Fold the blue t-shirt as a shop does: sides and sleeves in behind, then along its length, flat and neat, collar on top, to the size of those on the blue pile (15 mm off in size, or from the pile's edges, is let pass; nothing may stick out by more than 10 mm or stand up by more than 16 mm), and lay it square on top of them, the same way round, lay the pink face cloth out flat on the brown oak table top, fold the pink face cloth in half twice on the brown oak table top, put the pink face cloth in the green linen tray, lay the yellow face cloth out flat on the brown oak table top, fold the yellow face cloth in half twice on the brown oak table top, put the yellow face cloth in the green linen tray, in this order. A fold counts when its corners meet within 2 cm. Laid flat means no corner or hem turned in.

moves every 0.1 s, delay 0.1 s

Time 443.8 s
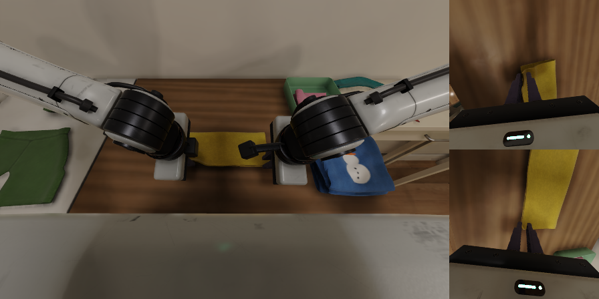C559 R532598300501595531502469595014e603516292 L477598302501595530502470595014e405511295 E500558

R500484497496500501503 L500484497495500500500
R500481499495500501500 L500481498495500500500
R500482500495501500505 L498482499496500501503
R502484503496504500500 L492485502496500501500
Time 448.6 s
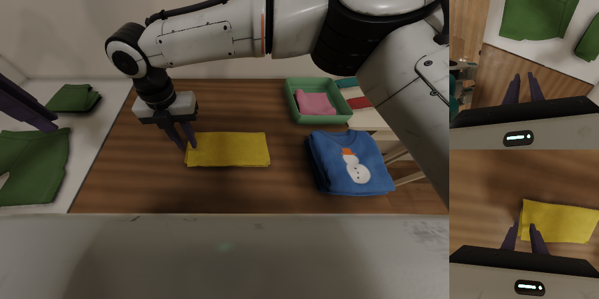C559 R473596314511599499599489499031e538515300 L405563306500600504451496587022e366521245 E500558

R500508500
R499510500
R499510500
R499510500
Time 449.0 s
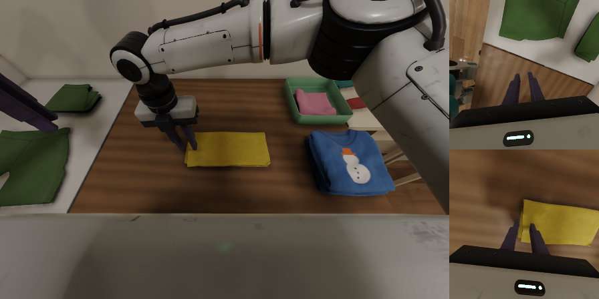C559 R473600314511599499599489499031e538517301 L405563306500600504451496587022e366521245 E500558

R499509500
R500505500
hold
hold
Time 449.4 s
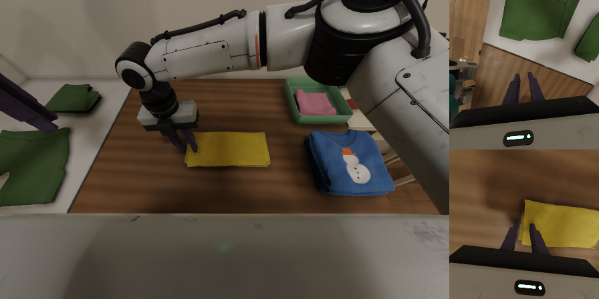C559 R473603314511599499599489499031e537518301 L405563306500600504451496587022e366521245 E500558

R500501500
R500503500
R500504500
R501504500
hold
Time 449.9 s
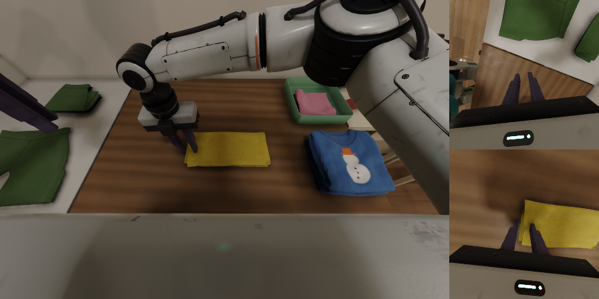C559 R473603314511599499599489499031e537519301 L405563306500600504451496587022e366521245 E500558

hold
R500504500
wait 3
R501503500500500500496
hold
R502504500500500500491
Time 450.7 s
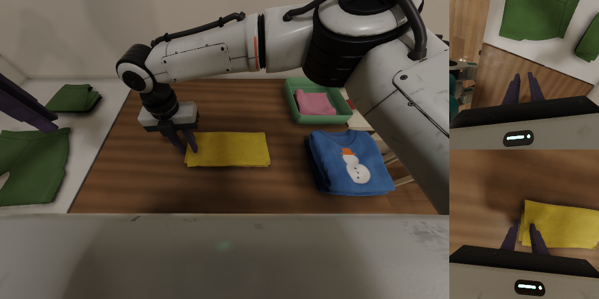C559 R473603314511599500599489499031e537519301 L405563306500600504451496587022e366521245 E500558

R503503500500500499500
R502503500500500498490
R503504500500500497490
R503504500500500497496
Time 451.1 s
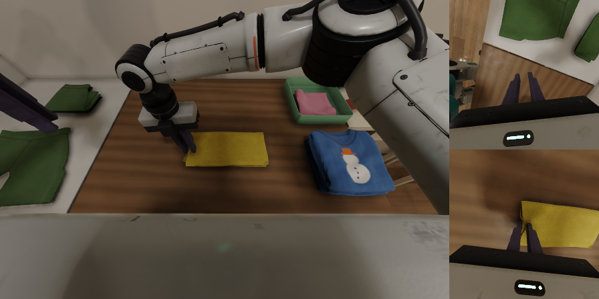C559 R474603314514599500599486499013e536519300 L405563306500600504451496587022e366521245 E500558

R503503500500500497500
R503504500500500497496
R504503500500500497500
R504503500 L500500500
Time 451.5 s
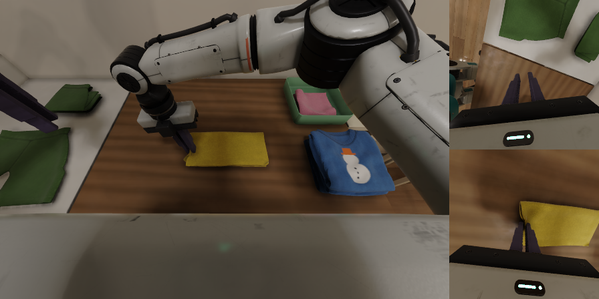C559 R475603314518598500598482499007e534519300 L405563306500600504451496587022e366521245 E500558

hold
hold
hold
R502504500
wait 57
R503500500
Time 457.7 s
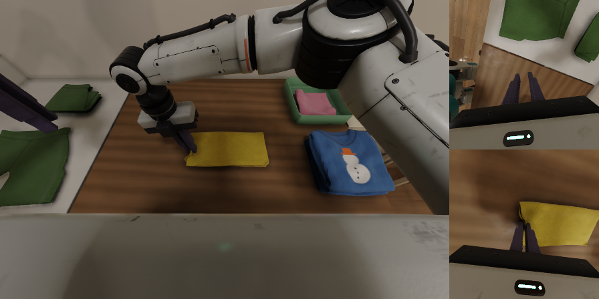C559 R475603314519598500598481499007e534519300 L405563306500600504451496587022e366521245 E500558

R505495500
R505491501
R504489501500500500490
R504489500
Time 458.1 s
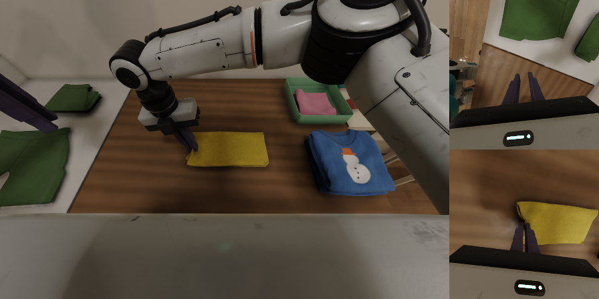C559 R477600314519598500598481499006e536517300 L405563306500600504451496587022e366521245 E500558

R504489500
R502493500
hold
hold
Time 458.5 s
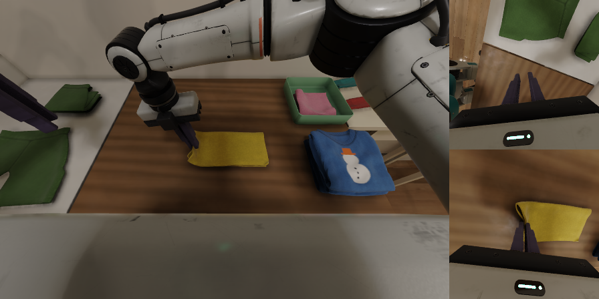C559 R478597314519598500598481499005e538515300 L405563306500600504451496587022e366521245 E500558

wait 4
R501500500
R504496500500500501500
R506491500500500503500
R508489500500500504500
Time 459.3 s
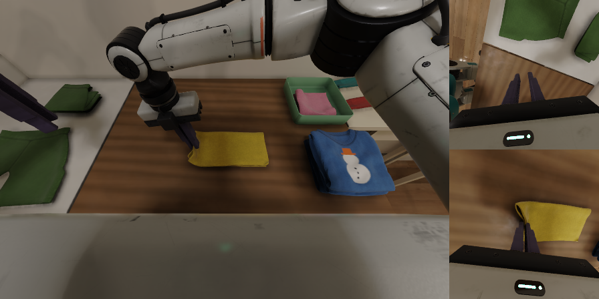C559 R479595314517598500598483499005e541514301 L405563306500600504451496587022e366521245 E500558

R509490500499500504500
R510490500499500505500
R511489500500500505500
R511489500500500505500e523491501
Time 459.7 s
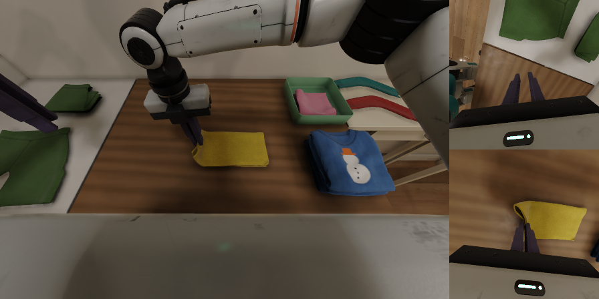C559 R483591314511599500599489499005e548511302 L405563306500600504451496587022e366521245 E500558

R511489500499500505500e523491500
R513489500499500505500
R514488500500500505500
R515489500500500505500
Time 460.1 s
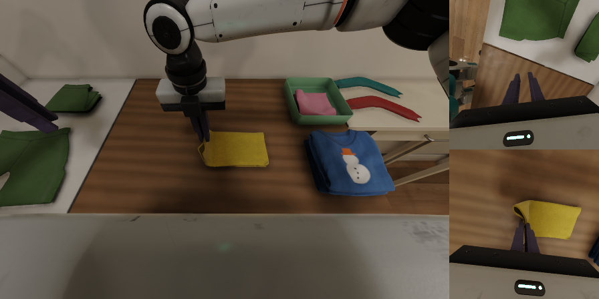C559 R489586314503600500600497499005e562507302 L405563306500600504451496587022e366521245 E500558

R515491500499500506500
R516493500499500506500
R517495499500500505500
R518496499500500505500
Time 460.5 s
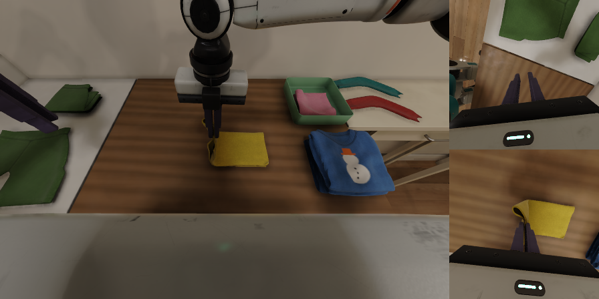C559 R495582314495600500600505500005e572507301 L405563306500600504451496587022e366521245 E500558

R519497500500500506500
R519499500499500506500
R518500500499500506500
R518503500500500506500
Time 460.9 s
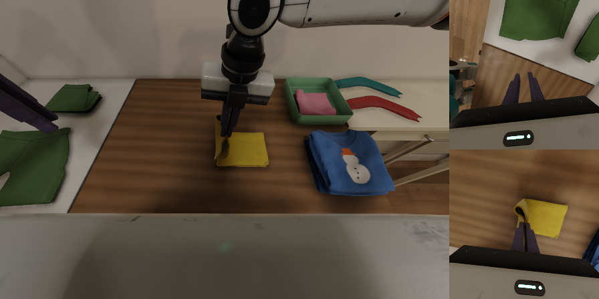C559 R504581314485599500599515499005e589510298 L405563306500600504451496587022e366521245 E500558

R518507500500500506500e529507489
R517509500500500506500
R516510499500500506500
R515511499500500506500
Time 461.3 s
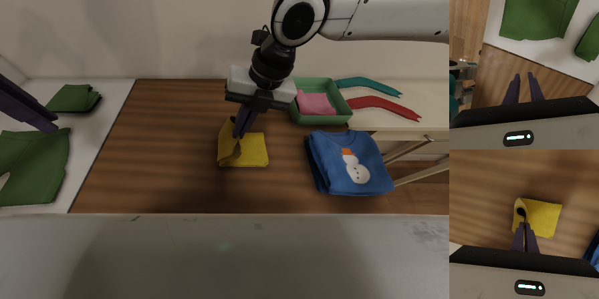C559 R512584314476597500597524500005e602515293 L405563306500600504451496587022e366521245 E500558

R515510500500500505500
R514510500500500505500
R514511500500500506500
R513512500500500506500
